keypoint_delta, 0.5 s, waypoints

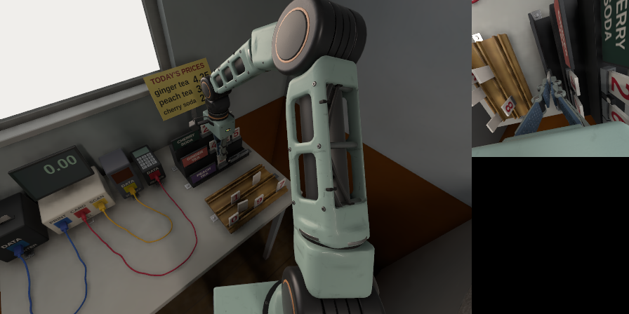R -54 594 548, 0 100 0, -62 0 79, 4. Base. Head -5 48. Camera 665, 0 74 67, 100 0 0

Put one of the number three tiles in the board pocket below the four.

R500516500497500503503500496 B500500500
